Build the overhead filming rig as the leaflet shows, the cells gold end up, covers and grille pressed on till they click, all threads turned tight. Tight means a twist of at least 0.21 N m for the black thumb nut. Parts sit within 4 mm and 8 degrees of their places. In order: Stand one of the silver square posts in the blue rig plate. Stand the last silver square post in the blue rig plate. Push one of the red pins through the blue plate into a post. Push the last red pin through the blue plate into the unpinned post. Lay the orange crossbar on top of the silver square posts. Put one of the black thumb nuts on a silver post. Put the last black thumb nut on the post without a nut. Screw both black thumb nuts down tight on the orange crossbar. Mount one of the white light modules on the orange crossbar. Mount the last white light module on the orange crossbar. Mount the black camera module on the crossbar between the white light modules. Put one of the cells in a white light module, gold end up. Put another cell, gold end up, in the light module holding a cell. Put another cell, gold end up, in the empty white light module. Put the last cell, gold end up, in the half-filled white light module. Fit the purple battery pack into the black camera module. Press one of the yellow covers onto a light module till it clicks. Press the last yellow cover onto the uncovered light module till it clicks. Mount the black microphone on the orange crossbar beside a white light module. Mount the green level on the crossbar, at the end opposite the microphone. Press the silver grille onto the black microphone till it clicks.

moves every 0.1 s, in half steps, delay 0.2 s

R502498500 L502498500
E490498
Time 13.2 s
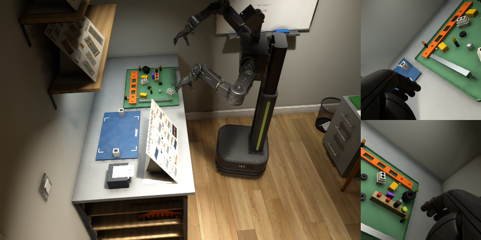C544 R500774739500600500401500516081t513490603i518589604m503590605r489590602l476588586e577727790 L504794628500600500599500484081t513510603i518411604m503410605r489410602l476412586e575756566

E468494
E445490
R504500502 E435488
E447490
hold
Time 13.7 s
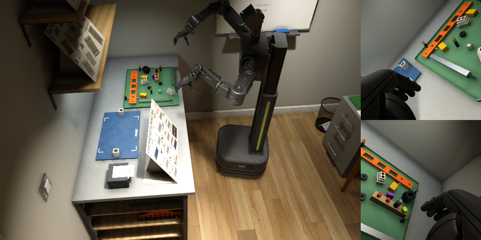C544 R500774739500600500401500516081t513490603i518589604m503590605r489590602l476588586e577727790 L504794628500600500599500484081t513510603i518411604m503410605r489410602l476412586e575756566

hold
hold
hold
hold
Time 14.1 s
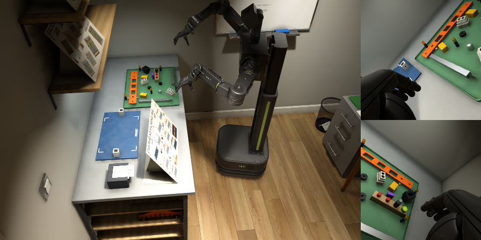C544 R500774739500600500401500516081t513490603i518589604m503590605r489590602l476588586e577727790 L504794628500600500599500484081t513510603i518411604m503410605r489410602l476412586e575756566

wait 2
Lm500502500
Li498500500m500517498r500511501l500503502
Li496500500m500540486r500539494l501520506
Li496500500m501546466r501551474l505547495
Lm502532462r502539459l506550470
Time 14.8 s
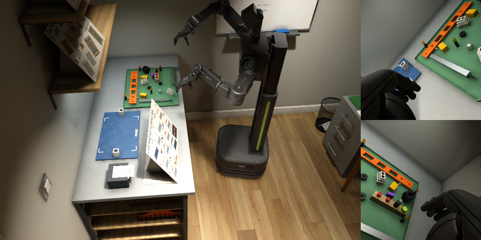C544 R500774739500600500401500516081t513490603i518589604m503590605r489590602l476588586e577727790 L504794628500600500599500484081t513510603i517411604m503423604r489418603l476415587e575756566

Lm501512473r502517462l504530461
Lr500503480l501507473
Lr500500493l500499489
Lr500500498
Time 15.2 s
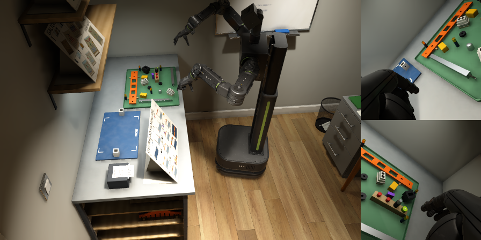C544 R500774739500600500401500516081t513490603i518589604m503590605r489590602l476588586e577727790 L504794628500600500599500484060t513511603i513412604m505463564r491466560l482468557e575756566

Rm500498500 Ll500500498
Ri498500500m500483498r500489501l500497502
Ri496500500m500460486r500467495l501480506 Lr500500499
Ri496500500m501453466r501449473l505453495
Rm502468462r502458459l506450470
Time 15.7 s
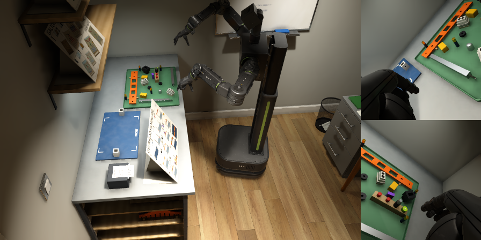C544 R500774739500600500401500516081t513490603i517589604m503584605r489587603l476587586e577727790 L504794628500600500599500484060t513511603i513412604m505463562r491466556l482467551e575756566

Rm501488473r502481461l504470461
Rm501498489r501496482l501493473
Rl500501489
Rr500500498
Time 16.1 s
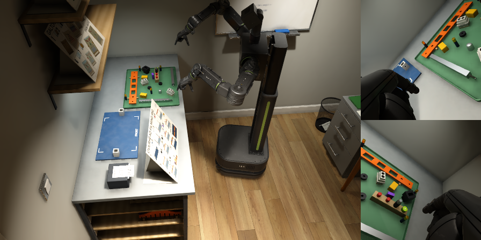C544 R500774739500600500401500516060t513490603i513588604m505537566r491533563l482532562e577727790 L504794628500600500599500484060t513511603i513412604m505463562r491466555l482467551e575756566

Rr500500497l500500498 L502482502
L502460502
Rl500500499 L502430502
L502408502
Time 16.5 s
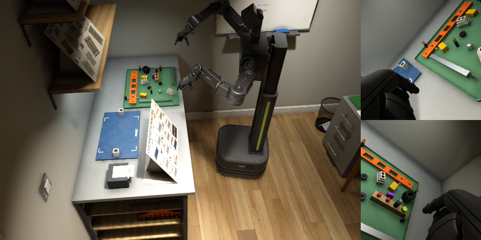C544 R500774739500600500401500516060t513489603i513588604m505537563r492533557l482533551e577727790 L504794628500600500599500484060t513511603i513412604m505463562r491466555l482467551e575756566

L504398501
L504398501
L504408501e486464514
L502420502e490464512
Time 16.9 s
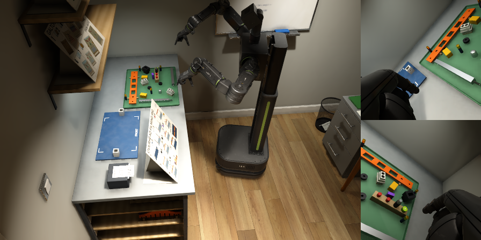C544 R500774739500600500401500516060t513489603i513588604m505537563r492533556l482533550e577727790 L504782628500600500599500484060t513511603i513412604m505463562r491466555l482467551e574753567

L502436502e494466511
L502450502e497470509
L504468499e499478506
L502480500
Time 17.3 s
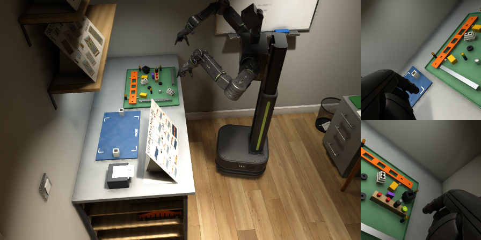C544 R500774739500600500401500516060t513489603i513588604m505537563r492533556l482533550e577727790 L504768629500600500599500484060t513511603i513412604m505463562r491466555l482467551e572747568

hold
hold
hold
hold
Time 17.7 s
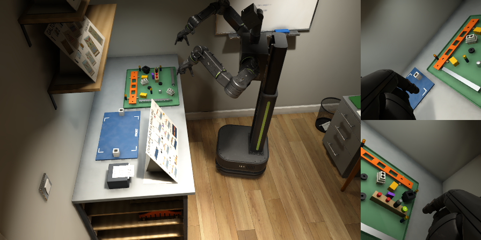C544 R500774739500600500401500516060t513489603i513588604m505537563r492533556l482533550e577727790 L504764628500600500599500484060t513511603i513412604m505463562r491466555l482467551e572745569

hold
L505498503
hold
L505498503
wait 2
B501501500
B504506502
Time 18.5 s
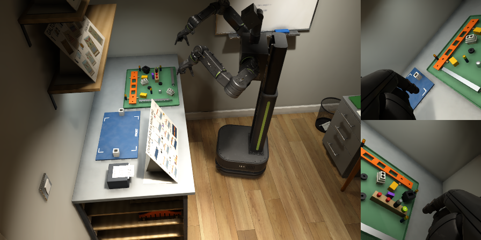C544 R500774739500600500401500516060t513489603i513588604m505537563r492533556l482533550e577727790 L504764629500600500599500484060t513511603i513412604m505463562r491466555l482467551e572745569

B508513506
B514522509
B519531513
B524539516
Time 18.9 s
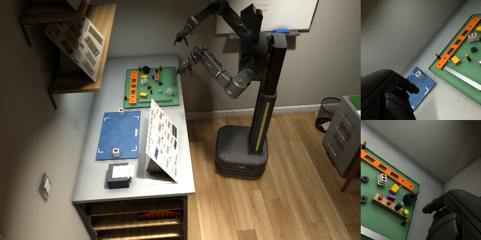C544 R498774735500600499401500515060t513489603i513588604m505537563r492533556l482533550e574727787 L503764625500600500599500485060t513511603i513412604m505463562r491466555l482467551e571744566

B528546518
B532551520
B534555522
R502498498 B536558524
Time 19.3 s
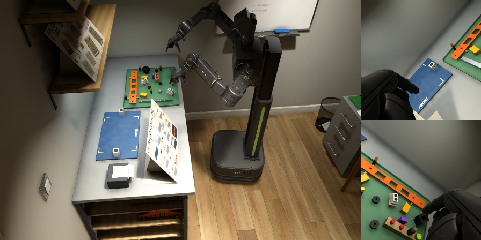C544 R482774713500600500401500510060t513489603i513588604m505537563r492533556l482533550e558727771 L492764603500600500599500490060t513511603i513412604m505463562r491466555l482467551e565745550

B537561524
B537561524
B536559524
B535557523
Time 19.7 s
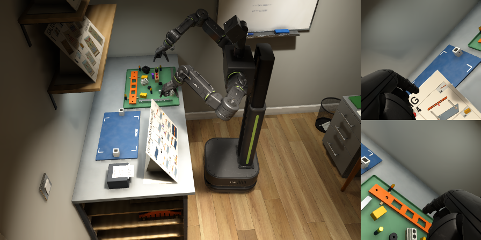C544 R462774680500600500400500503060t513489603i513588604m505537563r492533556l482533550e534727744 L479764572500600500600500497060t513511603i513412604m505463562r491466555l482467551e556745524

B532553521
B529548519
B526541517
B522534514
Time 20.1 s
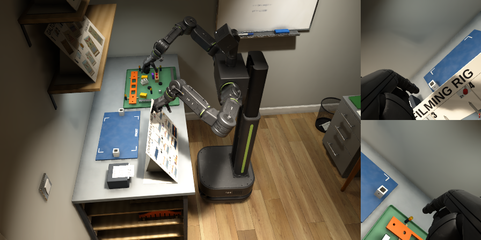C544 R445774648500600500400501497060t513489603i513588604m505537563r492533556l482533550e513727716 L470765541500600500600500503060t513511603i513412604m505463562r491466555l482467551e549745498

B517526511
B511518507
B505509504
L506496506
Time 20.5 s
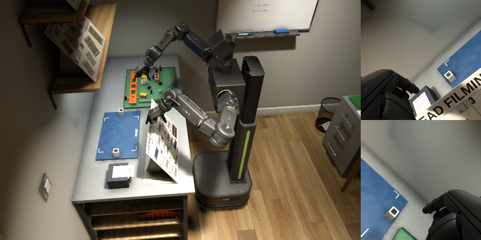C544 R436774629500600500400501493060t513489603i513588604m505537563r492533556l482533550e500727698 L465765523500600500600500507060t513511603i513412604m505463562r491466555l482467551e545744481

hold
hold
hold
hold
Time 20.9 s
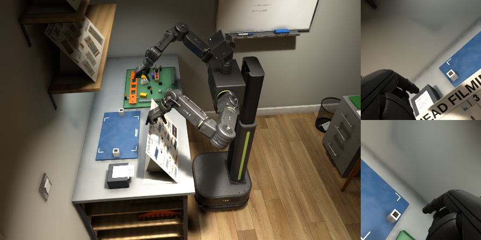C544 R436774628500600500400500493060t513489603i513588604m505537563r492533556l482533550e499727695 L465764522500600500600500507060t513511603i513412604m505463562r491466555l482467551e545744479

hold
hold
hold
hold
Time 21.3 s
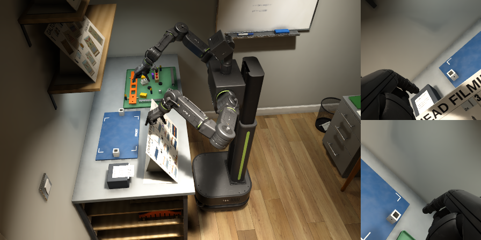C544 R435774627500600500400500493060t513489603i513588604m505537563r492533556l482533550e498727695 L465764521500600500600500508060t513511603i513412604m505463562r491466555l482467551e545745479

hold
R509518513502484502500t500501500i499499500
R518540525504466504500t500506501i499493501
R527564542506446506500t500512501i500488501
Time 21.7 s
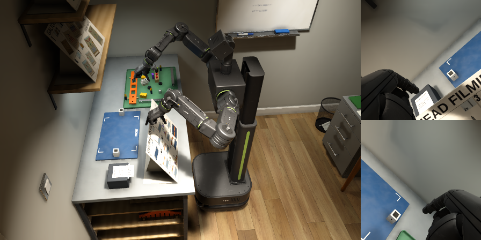C544 R436774627500600500400500492060t513489603i513588604m505537563r492533556l482533550e498727695 L465764521500600500600500508060t513511603i513412604m505463562r491466555l482467551e545745479

R534578553505432508500t500515501i500490500
R540586559507424509500t500513500
R544588561507418509500t500512500i500493499e550574582
R545590563507416509500t500507500i500491500e555570574
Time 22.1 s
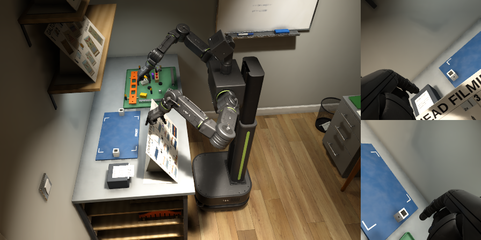C544 R439784634496600503407497464039t513503605i513574606m505537563r492533556l482533550e501733704 L465764521500600500600500507060t513511603i513412604m505463562r491466555l482467551e545745479

R545590563507416509500t500505500i500491500e555564564
R543592565507416511500t500503500i500495500
R541594563507416511500t500503500
R539596563507416511500t500499500i500498500
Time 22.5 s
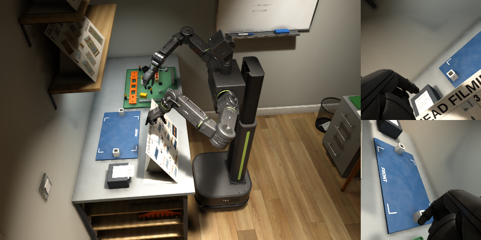C544 R446798643490599504432496426025t513513605i513564606m505537563r492533556l482533550e510745717 L465764521500600500600500507060t513511603i513412604m505463562r491466555l482467551e545745479

R538600561509418511500t500505500i500493499m500500499r500501499
R532602554507422511500t500502500i500499500r500501500
R525602546507430511500i500502500
R514592533505444508500
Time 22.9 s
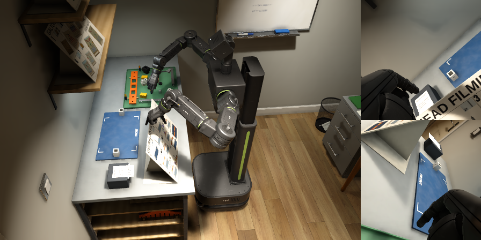C544 R452814653483598502472497404020t513515605i513559605m505537562r492534555l482533550e517755723 L465764522500600500600500507060t513511603i513412604m505463562r491466555l482467551e545745479

R504582522504460506500
R497564510504476504500e477518488
R496548504e477510488
R498530502
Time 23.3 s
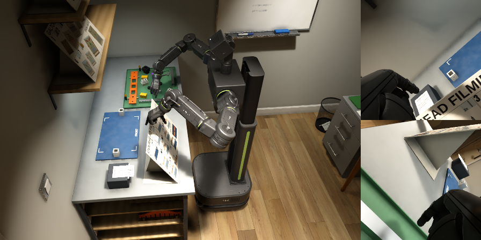C544 R453829658479598499501499400021t513516605i513563605m505537562r492534556l482533550e517762724 L465764522500600500600500508060t513511603i513412604m505463562r491466555l482467551e545745479

hold
R502504500
hold
hold
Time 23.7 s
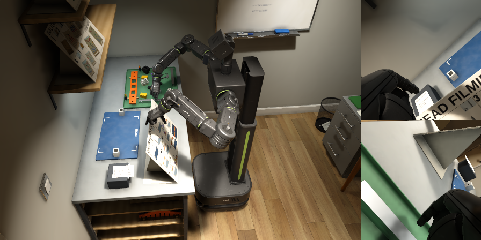C544 R453834659478598499505500400021t513516605i513563605m505537562r492534556l482533550e515763722 L465764521500600500600500508060t513511603i513412604m505463562r491466555l482467551e545745479

hold
hold
hold
R502496500
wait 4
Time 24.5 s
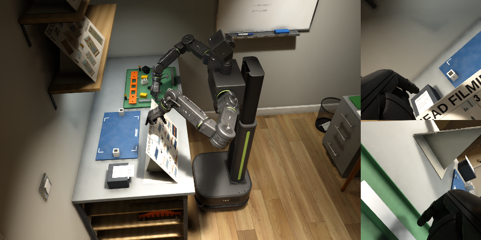C544 R453834659478597499505500400021t513516605i513563605m505537562r492534556l482533550e515763722 L465764522500600500600500508060t513511603i513412604m505463562r491466555l482467551e545744479

R500510498
R498520498
R496530498
R494532500t500503500i500497500
R494528500t500505500i500495500
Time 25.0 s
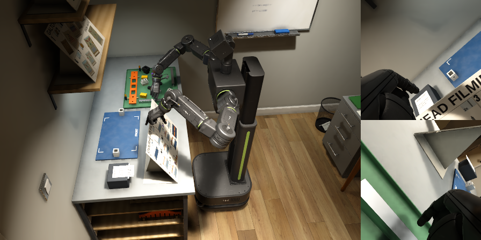C544 R452835658478598499505500400021t513516605i513563605m505537562r492534556l482533550e514763722 L465764522500600500600500508060t513511603i513412604m505463562r491466555l482467551e545744479

R496522498t500505500i500495500
R498514500500500500500t500505500i500495500
Rt500505500i500495500
R502504500t500504500i500494500
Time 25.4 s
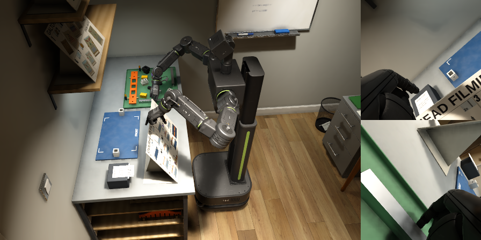C544 R451840658478598499505500400014t513521605i513558606m505537562r492534556l482533550e512765721 L465764522500600500600500508060t513511603i513412604m505463562r491466555l482467551e545744479

Ri500494500
Ri500498499
Rt500507498i501494498r500500499l501500499
Rt501512496i502490496m500500497r500500497l501500498
Rt501514496i502488496
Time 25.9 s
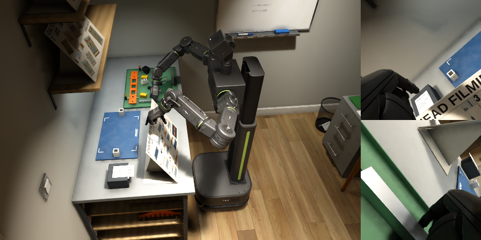C544 R451841658478598499505500400009t513523605i513553606m505537562r492534556l482533550e512766720 L465764521500600500600500508060t513511603i513412604m505463562r491466555l482467551e545744479

Rt501513496i502488496r500500498l501500498
Rm500500497r500500498l501500498
R502490500r500500498
R502476500m500500497r500500498l500500498
R498456500496502498500
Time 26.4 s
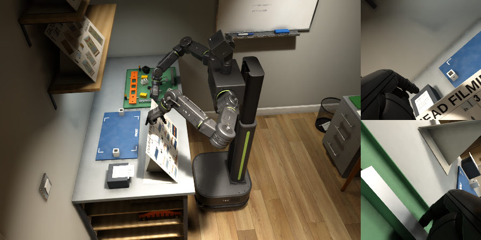C544 R451841658478598499505500400007t513525604i513553605m506537558r492534552l483533547e512766720 L465764522500600500600500508060t513511603i513412604m505463562r491466555l482467551e545744479

R494436498493508491500m500500498r500500498l500500498
R485420491487516485500e498476500
R471410486482524479500m500500498r500500498l500501498e488474493 Le500494502
R457408479476532474500e477476484
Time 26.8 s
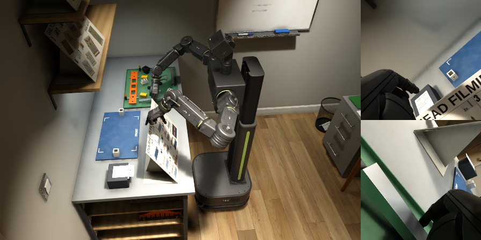C544 R451836658479598498503499400007t513525604i513553605m506537555r492534550l483533545e513765721 L465764522500600500600500508060t513511603i513412604m505463562r491466555l482467551e545744479

R450412474472538468500
R444420470470540466500m500501499r499501499l500501499
R440426468468540466500
R438436467466540465500
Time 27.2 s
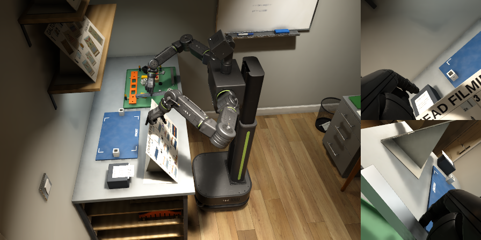C544 R445822655492599489487488402007t513525604i513553605m506537554r492534548l482534543e511761720 L465764522500600500600500507060t513511603i513412604m505463562r491466555l482467551e545744479

R438442467467540463500
R438446467467540463500r500501499e460516467
R436450467466540465500e464528467 Le498500500
R438456467464540465500e466538467
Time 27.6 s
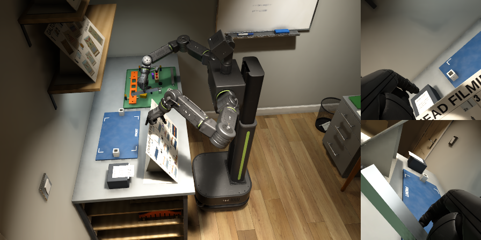C544 R436811650507596472462476410007t513525604i513553605m506538553r491535548l482535543e505760715 L465764522500600500600500508060t513511603i513412604m505463562r491466555l482467551e545744479

R438460467464540465500e466542465
R438464467465538463500e467542461
R438468467465538463500e467542459
R440472468464538465500e469544460
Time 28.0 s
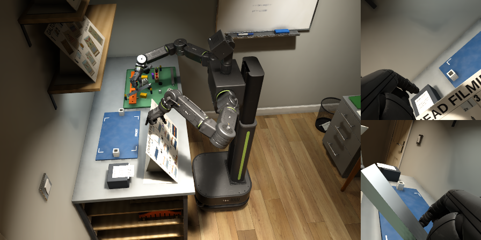C544 R426803644517586452439471426007t513525604i513553605m506538553r491535547l482535543e499765710 L465764521500600500600500508060t513511603i513412604m505463562r491466555l482467551e545744479

R440474468462538465500e475544460
R442476468462538465500e475546458
R442480468462538465500e475546456
R442486468462536465500e477546452
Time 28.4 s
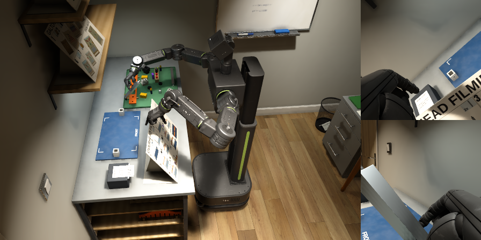C544 R416798638522571433420473446007t513525604i513553605m506538553r491535547l482535543e494771704 L465764521500600500600500508060t513511603i513412604m505463562r491466555l482467551e545744479

R444492468460536465500e479546452
R448496468462534465500t503512496r500501500e481542453
R452502470464534467500
R460508473466530471500
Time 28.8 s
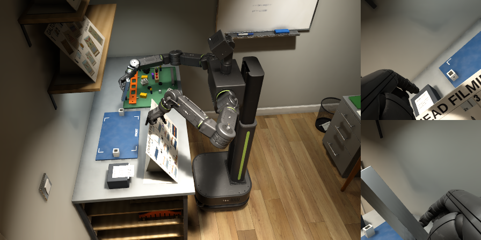C544 R406795632519551416407481468007t512525604i513553605m506538553r491535547l482535543e491778697 L465764521500600500600500508060t513511603i513412604m505463562r491466555l482467551e545744479

R466516477470528476500
R475524484475522480500e496536470
R485534489481516485500
R492538495489512489500
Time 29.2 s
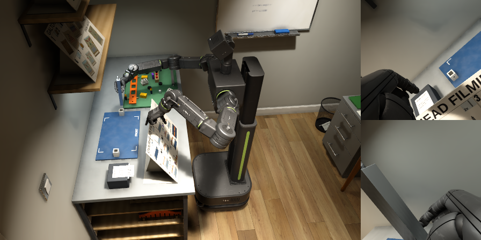C544 R398795627511531405401494486007t514525604i513553605m506538553r491536547l482535543e489783691 L465764521500600500600500508060t513511603i513412604m505463562r491466555l482467551e545744479

R498536498
R502524500
R504514500
hold
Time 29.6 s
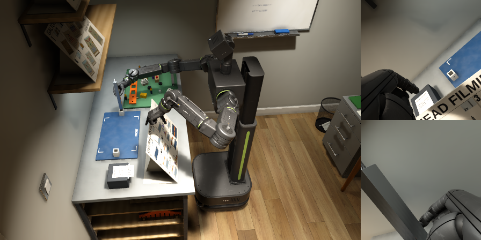C544 R396801626506522403400501494007t514525604i513553605m506538553r491536547l482535543e489788688 L465764521500600500600500508060t513511603i513412604m505463562r491466555l482467551e545744479

hold
hold
hold
Rt500512497
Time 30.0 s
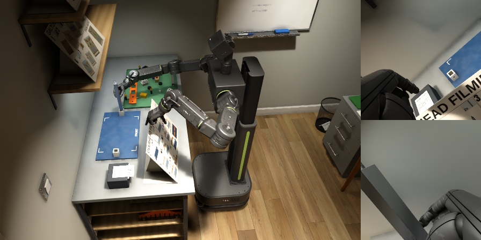C544 R396803626505522403400501495007t514525604i513553605m506538553r491536547l482535543e489789688 L465764521500600500600500508060t513511603i513412604m505463562r491466555l482467551e545744479

hold
hold
hold
hold
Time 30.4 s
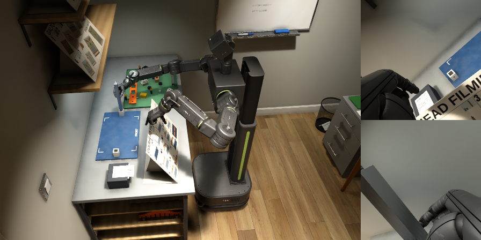C544 R396803626505522403400501495007t513525604i513553605m506538553r491536547l482535543e489789688 L465764521500600500600500508060t513511603i513412604m505463562r491466555l482467551e545744479

R502500502500502500500
hold
R502502502
R502504500
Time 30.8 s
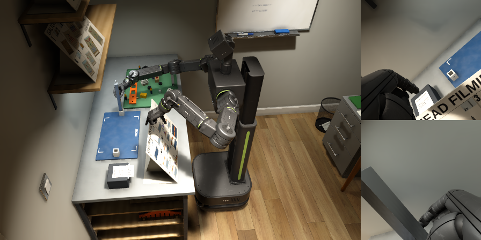C544 R396803626505522403400501495007t513525604i513553605m506538553r491536547l482535543e489789688 L465764521500600500600500508060t513511603i513412604m505463562r491466555l482467551e545744479

R502504500
R504506500t503512496
R504506500
hold
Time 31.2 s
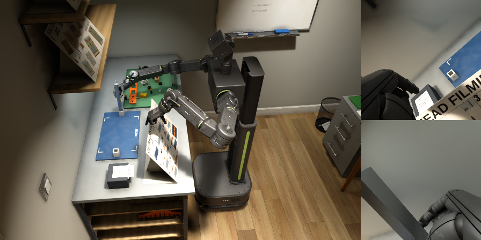C544 R396803626505522403400501496007t513525604i513553605m506538553r491536547l482535543e489790687 L465764521500600500600500508060t513511603i513412604m505463562r491466555l482467551e545744479

hold
hold
R502500502
R502496502
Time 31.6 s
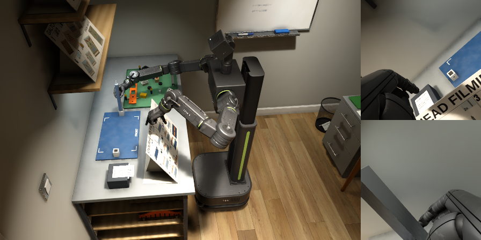C544 R396804626504522403400501496007t514525604i514553605m506538553r491536547l482535543e489790687 L465764521500600500600500508060t513511603i513412604m505463562r491466555l482467551e545744479

R502492502
R502490500
R502488500
R504488500
hold
